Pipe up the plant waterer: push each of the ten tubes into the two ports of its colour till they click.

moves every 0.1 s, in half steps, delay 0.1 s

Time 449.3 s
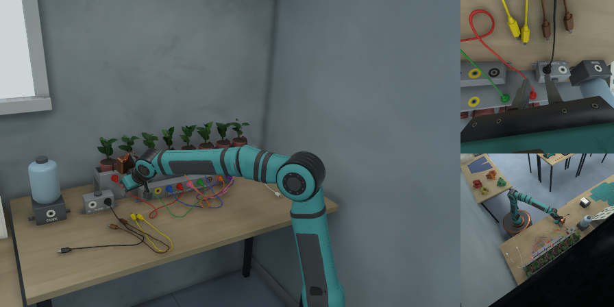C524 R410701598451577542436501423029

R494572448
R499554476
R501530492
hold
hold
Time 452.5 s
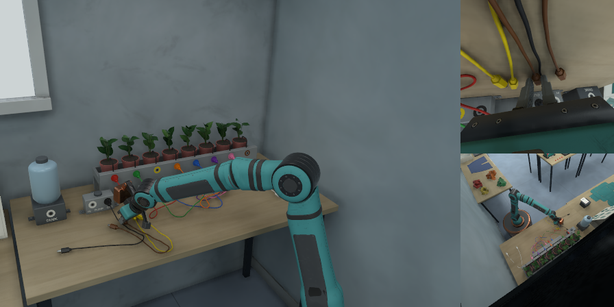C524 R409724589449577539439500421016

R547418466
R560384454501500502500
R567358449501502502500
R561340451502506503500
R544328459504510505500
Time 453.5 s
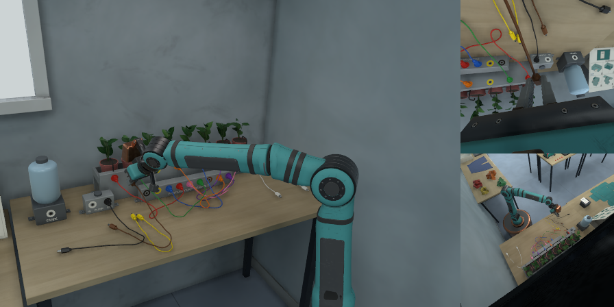C524 R421671576450571549430500429016

R499308493514518511500
R502308491513516512500
R507310492514512512500
R511310493514512512500
R512310492514510511500
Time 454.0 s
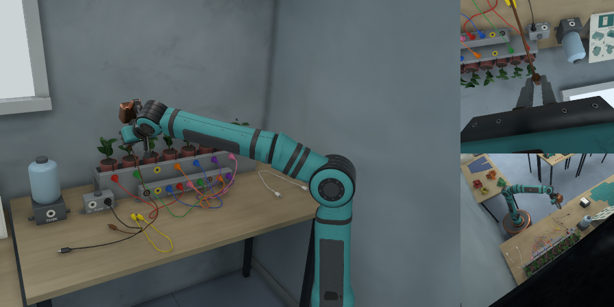C524 R420634575451563561422500437016

R512310492514512511500
R510310493514510511500
R510310493516510509500
R513310492516510509500
R516310494516512509500
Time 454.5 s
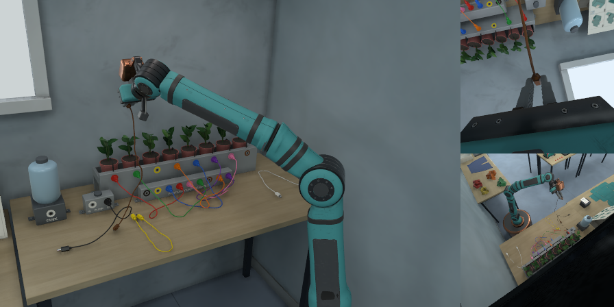C524 R422597573452554569418500443016

R523312499517512511500
R546330514515510510500
R581362537514508509500
R616412564509506505500
R638468585
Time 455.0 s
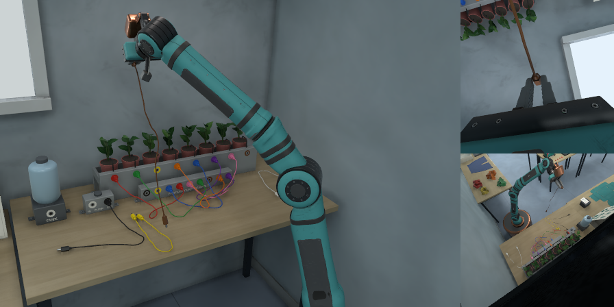C524 R429564575454544577414500449016

R639524596500502500500
R625570599495500497500
R604606595491500495500
R581632591490500494500
R568648586488500493500
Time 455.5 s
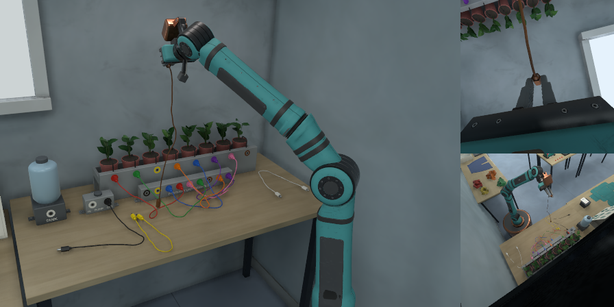C524 R453572594455545577414500449016

R558654583486502492500
R556656582486500492500
R555656581486500492500
R555658581486500492500
R555656581486500492500
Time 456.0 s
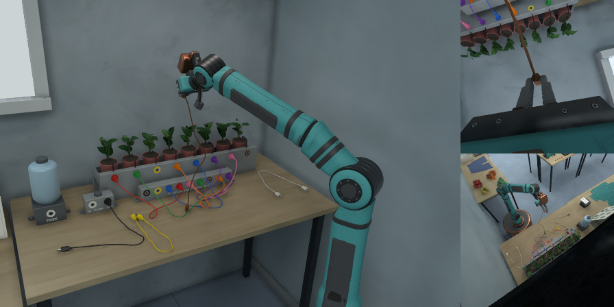C524 R464603611457554573414500449016

R553656580486502492500
R552656581486502492500
R553656580488500493500
R555656581488500493500
R555656580488500493500
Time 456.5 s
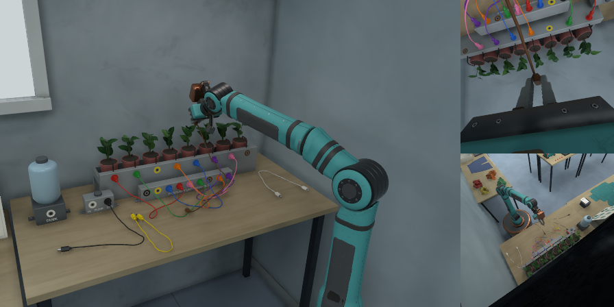C524 R474635627460562567414499450016

R554656582486500492500
R552656581486500492500
R552656581486500492500
R553656580489502491500
R553656580489502491500
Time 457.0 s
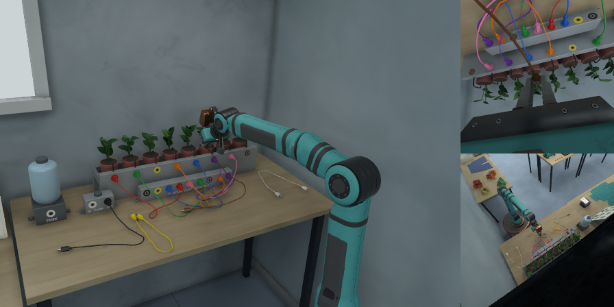C524 R485666644463570561414499449016

R549660575489502491500
R543662569488500493500
R532662557491500495500
R522660543493500496500
R510638527
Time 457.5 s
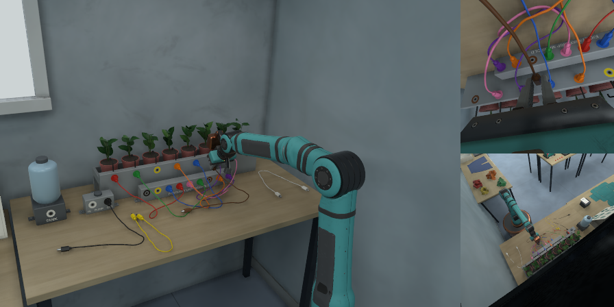C524 R493698658467576556414500450016

R503606515
R499566506
R499532502
hold
hold
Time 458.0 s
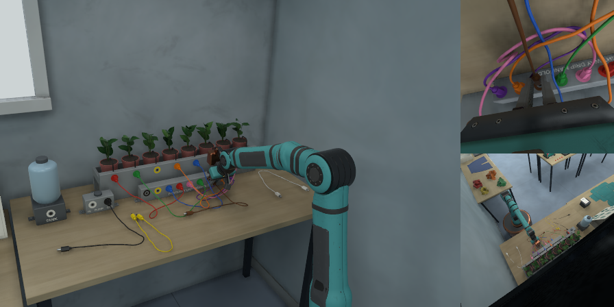C524 R493716661468577555413500450016

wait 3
R500498496
R499498495
hold
R499498497
hold
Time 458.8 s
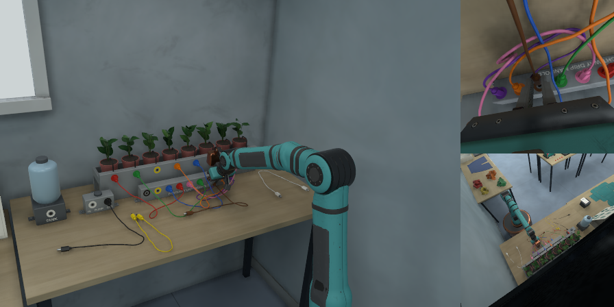C524 R493716661468577555413500450016

hold
R498498503
R494496510
R489496515
R487498518
R485498522502500501500
